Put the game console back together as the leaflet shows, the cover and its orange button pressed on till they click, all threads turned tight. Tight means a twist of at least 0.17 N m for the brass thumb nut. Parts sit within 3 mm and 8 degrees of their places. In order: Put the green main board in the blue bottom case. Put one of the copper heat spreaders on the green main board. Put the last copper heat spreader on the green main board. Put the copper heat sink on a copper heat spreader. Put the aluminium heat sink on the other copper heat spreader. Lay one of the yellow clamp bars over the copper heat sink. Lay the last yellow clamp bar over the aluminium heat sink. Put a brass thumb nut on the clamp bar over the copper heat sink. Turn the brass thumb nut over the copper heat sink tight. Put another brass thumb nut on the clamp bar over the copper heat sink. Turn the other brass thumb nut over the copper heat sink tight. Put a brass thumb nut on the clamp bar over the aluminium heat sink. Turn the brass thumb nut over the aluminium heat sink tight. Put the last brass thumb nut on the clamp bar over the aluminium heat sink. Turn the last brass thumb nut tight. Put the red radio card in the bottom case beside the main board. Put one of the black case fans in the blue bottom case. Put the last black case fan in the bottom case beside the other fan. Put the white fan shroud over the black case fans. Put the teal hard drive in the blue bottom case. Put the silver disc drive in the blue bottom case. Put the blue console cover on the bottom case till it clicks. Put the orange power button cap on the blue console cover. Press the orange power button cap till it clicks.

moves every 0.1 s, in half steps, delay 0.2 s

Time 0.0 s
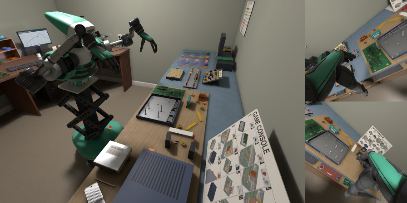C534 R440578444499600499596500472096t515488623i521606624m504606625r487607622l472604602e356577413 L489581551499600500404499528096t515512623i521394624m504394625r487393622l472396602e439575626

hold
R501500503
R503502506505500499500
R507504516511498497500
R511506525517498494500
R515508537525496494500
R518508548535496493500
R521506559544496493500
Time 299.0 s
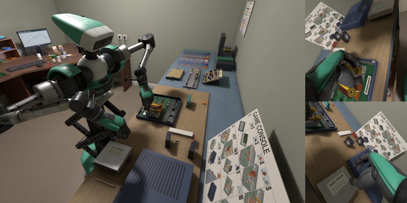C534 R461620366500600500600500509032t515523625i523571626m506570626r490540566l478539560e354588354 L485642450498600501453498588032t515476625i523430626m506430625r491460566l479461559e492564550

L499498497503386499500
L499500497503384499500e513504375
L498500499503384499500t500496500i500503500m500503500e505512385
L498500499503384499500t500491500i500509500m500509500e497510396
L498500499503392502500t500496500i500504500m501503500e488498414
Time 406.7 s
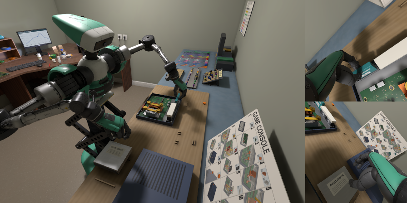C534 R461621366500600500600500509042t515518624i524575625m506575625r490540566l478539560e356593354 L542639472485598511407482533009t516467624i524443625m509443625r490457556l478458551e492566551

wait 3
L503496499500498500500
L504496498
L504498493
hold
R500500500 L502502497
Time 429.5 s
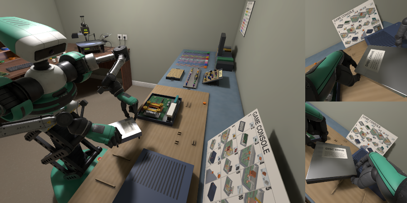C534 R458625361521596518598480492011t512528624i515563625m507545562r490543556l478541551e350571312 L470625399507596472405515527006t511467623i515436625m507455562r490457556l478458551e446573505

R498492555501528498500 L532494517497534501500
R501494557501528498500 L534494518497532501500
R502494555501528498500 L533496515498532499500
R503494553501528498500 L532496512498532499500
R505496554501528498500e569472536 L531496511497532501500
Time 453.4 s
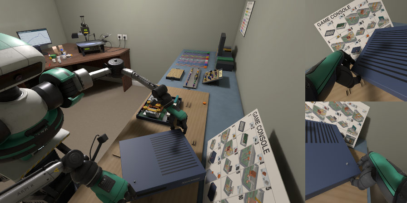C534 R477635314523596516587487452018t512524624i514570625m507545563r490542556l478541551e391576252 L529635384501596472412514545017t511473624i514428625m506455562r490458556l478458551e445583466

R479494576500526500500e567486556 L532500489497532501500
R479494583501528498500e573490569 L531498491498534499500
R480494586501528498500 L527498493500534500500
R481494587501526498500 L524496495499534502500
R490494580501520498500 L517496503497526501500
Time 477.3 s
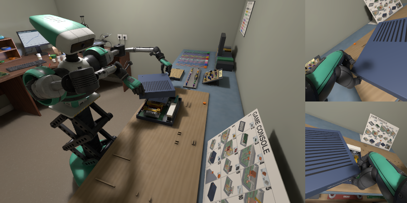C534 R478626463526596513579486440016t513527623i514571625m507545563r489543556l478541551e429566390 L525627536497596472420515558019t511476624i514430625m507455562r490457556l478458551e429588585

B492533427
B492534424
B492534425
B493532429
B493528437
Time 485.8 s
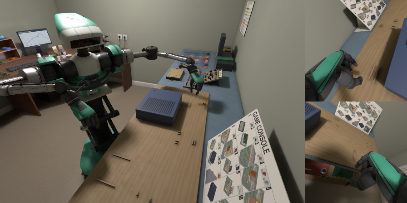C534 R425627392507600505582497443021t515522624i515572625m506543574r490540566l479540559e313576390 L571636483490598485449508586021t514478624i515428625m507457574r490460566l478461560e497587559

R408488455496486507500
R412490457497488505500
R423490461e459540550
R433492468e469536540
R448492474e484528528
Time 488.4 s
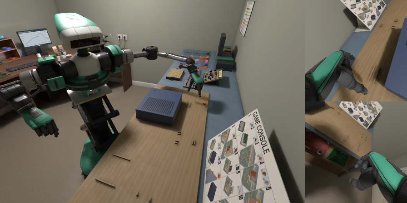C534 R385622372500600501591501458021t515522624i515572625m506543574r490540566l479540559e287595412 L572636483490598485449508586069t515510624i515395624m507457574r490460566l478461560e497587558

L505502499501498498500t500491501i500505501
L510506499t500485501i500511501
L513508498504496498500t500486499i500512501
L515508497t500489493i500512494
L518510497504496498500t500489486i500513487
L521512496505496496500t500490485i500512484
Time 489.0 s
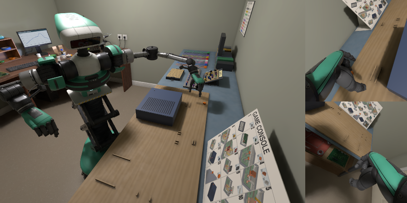C534 R385622372500600501591501458021t515522624i515572625m506543574r490540566l479540559e287595412 L573637482491599486448508585051t516498624i515406625m507457574r490460566l478461560e498587557

L523514497505494496500t501490489i501510489
L523514497506492497500t500495495i501509495
L525516496506492497500i500503499
L528518496508492495500t500496500i500504500
L530520497509492493500i500502500
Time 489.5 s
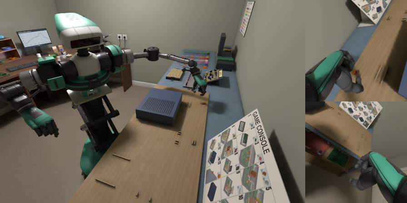C534 R385622372500600501591501458021t515522624i515572625m506543574r490540566l479540559e287595412 L578640482494599489445506583027t516482607i516424608m507457574r490460566l478461560e500587552

L529518494509492493500t501496500
L526518495508492495500t500500499i500502499r500500499
L523518497506492497500t500497498i501505498m500500498r500499498l501499498
L522518499506494497500t500501500i500501500m500500501r500499500l501500500
L521516496504496498500t501500501i500498501r500500501e506498471
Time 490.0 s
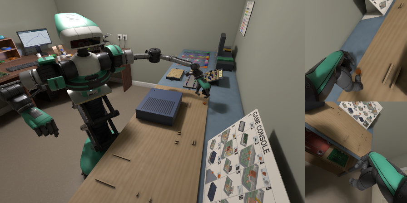C534 R385622372500600501591501458021t515522624i515572625m506543574r490540566l479540559e287595412 L586645481498600496439502579020t517478607i517429608m507457574r490460566l478461560e502588545

L515516497t500500501l500500501
L513514498501498498500
L510514499
L507512500
L504508500
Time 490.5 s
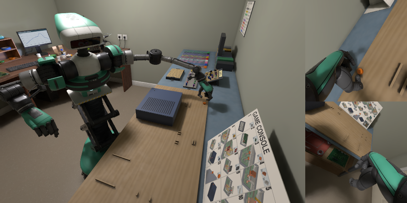C534 R385622372500600501591501458021t515522624i515572625m506543574r490540566l479540559e287595412 L591650480500600500436500576018t517477607i517429608m507457574r490460566l479461560e504589538

hold
hold
hold
L502500501
L504504500
L505508499
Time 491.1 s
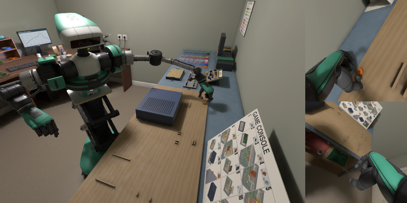C534 R385622372500600501591501458021t515522624i515572625m506543574r490540566l479540559e287595412 L592652480500600500435500576018t517476607i517429608m507457575r490460566l479461560e504590536

L505510499
L503510499
L500510500
L500510500
L500510500
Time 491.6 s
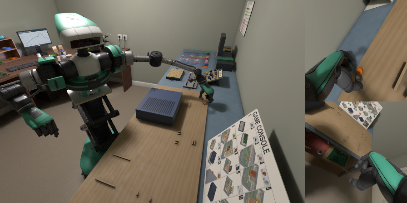C534 R385622372500600501591501458021t515522624i515572625m506543574r490540566l479540559e287595412 L593655480500600500435500576018t517476607i517429608m507457575r490460566l479461560e505591534

L500510500
L500512500
L500512500
L500512500
L500510500
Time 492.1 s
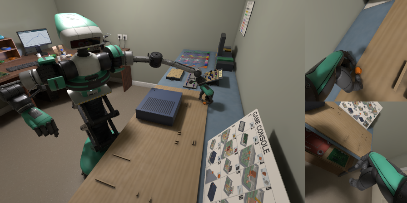C534 R385622372500600501591501458021t515522624i515572625m506543574r490540566l479540559e287595412 L594658480500600500435500576018t517476607i517429608m507457575r490460566l479461560e505592533

L499508502
L499506502
L500506500
L500506500
L500506500
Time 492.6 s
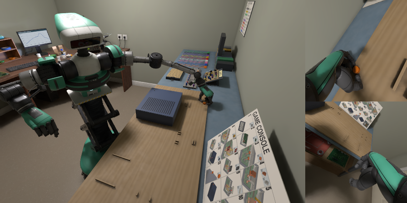C534 R385622372500600501591501458021t515522624i515572625m506543574r490540566l479540559e287595412 L593660480500600500435500576018t517476607i517429608m507457575r490460566l479461560e504594532

L500500500
Lt500501500
Li499500500
hold
hold
L500500500i499499501
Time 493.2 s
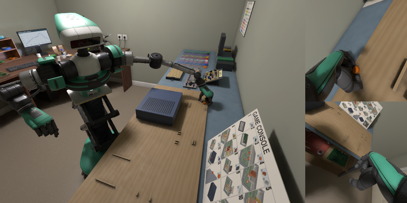C534 R385622372500600501591501458021t515522624i515572625m506543574r490540566l479540559e287595412 L594660480500600500435501576019t517477606i517430607m507457575r490460566l479461560e504594532

hold
L500500500502500501500
L500502500t501496500i501504500
Lt501495500i501505500
Li501505500
Lt500497500i500505500
Li500505500
Lt500498500
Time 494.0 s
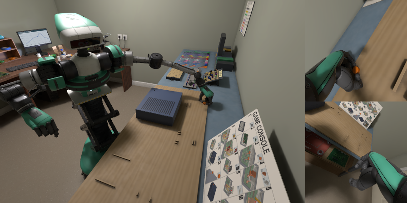C534 R385622372500600501591501458021t515522624i515572625m506543574r490540566l479540559e287595412 L594660480500600500435500576013t517474606i518433607m507457575r490460566l479461560e505594531

Lt500499500i500500501
L500502500t500500499i500502499m500500499r500500499l500500499
Lt500498499i500503499m500500497r500500497l500500497
hold
Lt501497499i501504499m500500497r500500497l501500497
Lm500500497r500500497
Lt500497499i501505499m500500497r500500497l501499498
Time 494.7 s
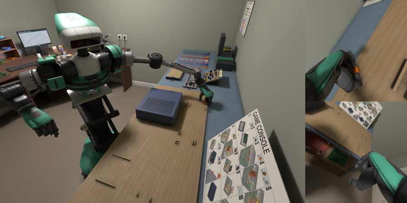C534 R385622372500600501591501458021t515522624i515572625m506543574r490540566l479540559e287595412 L594660480500600500435500576009t517471606i518437607m507457572r490460564l479461558e505594531

Lm500500497r500500497l500500498
Lm500500497l500500498
hold
L500498500m500499498r500499498l500499499
L500492500
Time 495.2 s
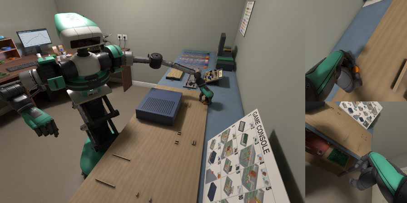C534 R385622372500600501591501458021t515522624i515572625m506543574r490540566l479540559e287595412 L594660480500600500435500576008t518470606i518437608m507457567r490460560l479461554e505594531

L500486500
L500476500m500499499r499499499l500499499
L499462502
L499446502
L500432500
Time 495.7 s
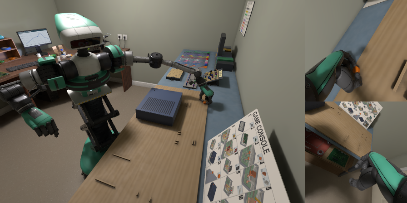C534 R385622372500600501591501458021t515522624i515572625m506543574r490540566l479540559e287595412 L594658480500600500435500576008t518470606i518438608m507456565r490459558l479460553e505593532

L493422500500504500500
L473418503499512502500
L449430512499522502500
L421458516500530500500
L402484521502538501500
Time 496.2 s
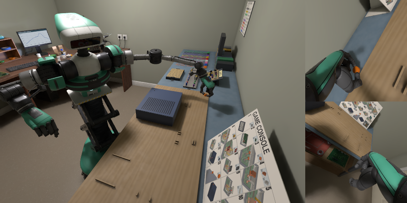C534 R385622372500600501591501458021t515522624i515572625m506543574r490540566l479540559e287595412 L591640480500600500438500579009t518470606i518438608m507455565r490458557l478459552e504586538

L395498521501544503500
L393502520501548503500
L393502520499552502500
L392502522499552502500
L393500520500552504500
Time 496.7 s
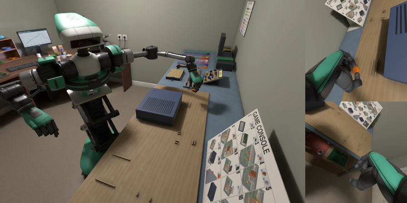C534 R385622372500600501591501458021t515522624i515572625m506543574r490540566l479540559e287595412 L567635485501600501468499595009t518470606i518438608m507455565r490458557l478459552e496586560

L393502520500550504500
L393502520501548503500e468508542
Re503506499 L393502520501544503500e465514540
L393500520501540503500
L396498520501532503500
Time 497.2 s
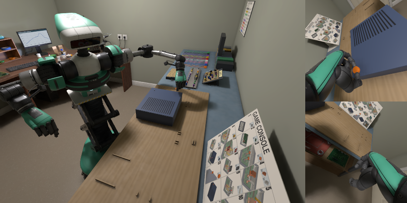C534 R385622372500600501591501458021t515522624i515572625m506543574r490540566l479540559e287595412 L540634490501600500512500599009t518470606i518438608m507455565r490458557l478459552e487587573

L397502521501520503500
L405502519
L416500516e450512538
L430500512
L446500510
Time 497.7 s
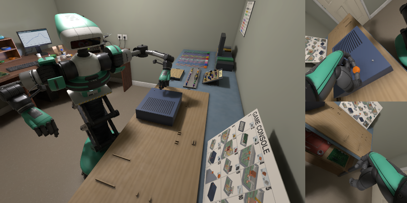C534 R385622372500600501591501458021t515522624i515572625m506543574r490540566l479540559e287596412 L513634496501600501535499594009t518470606i518438608m507455565r490458557l478459552e476590584

L461502507
L481500505
hold
L500500500
hold
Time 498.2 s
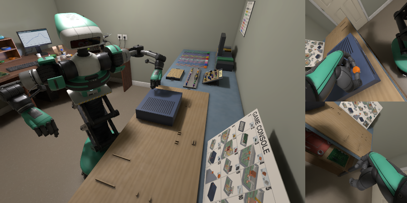C534 R385622372500600501591501458021t515522624i515572625m506543574r490540566l479540559e287595412 L501634498500600501535499594009t518470606i518438608m507455565r490458557l478459552e467591589

L501500498499500502500
L505502499496500502500
L508506498
L505508499497498501500
L501510498
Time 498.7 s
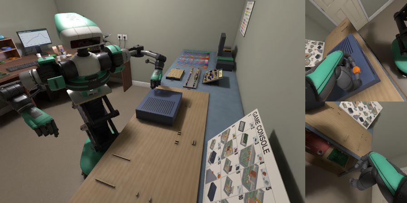C534 R385622372500600501591501458021t515522624i515572625m506543574r490540566l479540559e287595412 L501635498499600500535501594009t518470606i518438608m507455565r490458557l478459552e468591589

L500510500
L500510500
L500510500
L500510500
L500510500
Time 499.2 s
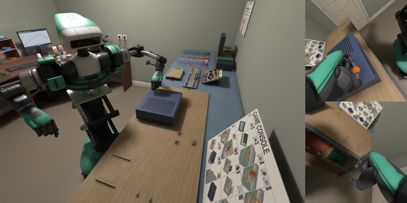C534 R385622372500600501591501458021t515522624i515572625m506543574r490540566l479540559e287595412 L502637497499600498534502594009t518470606i518438608m507455565r490458557l478459552e468591589

L500510500
L500508500
L500506500
L500506500
L500506500
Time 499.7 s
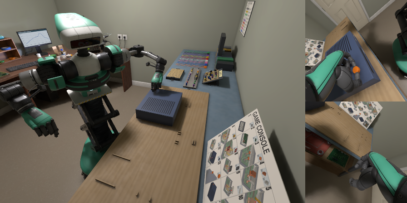C534 R385622372500600501591501458021t515522624i515572625m506543574r490540566l479540559e287595412 L502640497499600498534502594009t518470606i518438608m507455565r490458557l478459552e468591589

L500506500
L500506500
L500500500
hold
hold
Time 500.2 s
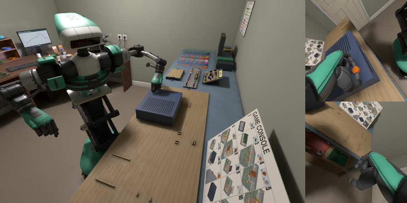C534 R385622372500600501591500458021t515522624i515572625m506543574r490540566l479540559e287595412 L502641497499600498534502594008t518470606i518438608m507455565r490458557l478459552e468591589

L500500500t500499499i501505497r500499500
hold
hold
Li500504498
Lt500499500i500502500
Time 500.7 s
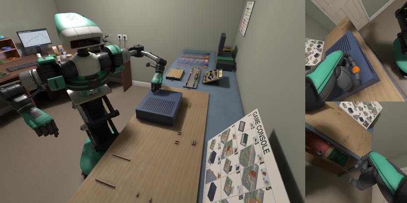C534 R385622372500600501591501458021t515522624i515572625m506543574r490540566l479540559e287595412 L502641497499600498534502594009t518470606i518438607m507455565r490458557l478459552e468591589

L500498500t500501500i500499500
L500496500
L500492500t500502500i500498500
L500488500t500503500i500498500
L500486500t499506501i499495500m500500501r500501501l500500501
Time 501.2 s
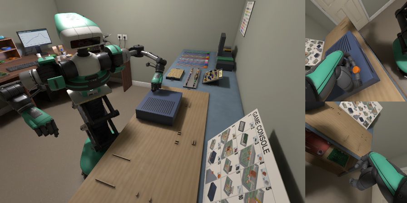C534 R385622372500600501591501458021t515522624i515572625m506543574r490540566l479540559e287595412 L502640497499600498534502594011t518471606i518436608m507455565r490458557l478459552e468591589

L498486496t499503500m500501505r500500502
L493490480m500501507r500503504l501503503
L490496466m500501506r500501506l501502504
L492500474i500499500m500500504l500501502
L496500491r500499503l500500502
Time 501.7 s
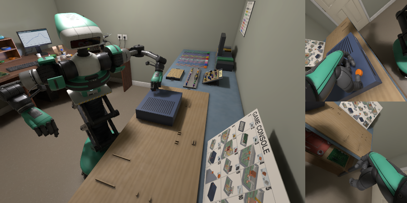C534 R385622372500600501591501458021t515522624i515572625m506543574r490540566l479540559e287595412 L501638496499600498534502594017t517476607i517431608m507456569r490459560l478460554e469591588

Lm499500502r500500502l500500502
hold
Lm500500501r500500501l501500502
hold
L500502500
L500506500
L500508500
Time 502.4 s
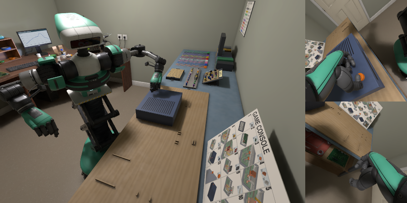C534 R385622372500600501591501458021t515522624i515572625m506543574r490540566l479540559e287595412 L500638493499600498534502594017t517476607i517430608m506456574r490460566l479461559e471590587

L500508500
L500510500
L500512500500502500500
L499514497t500501501
L499516497t500501502
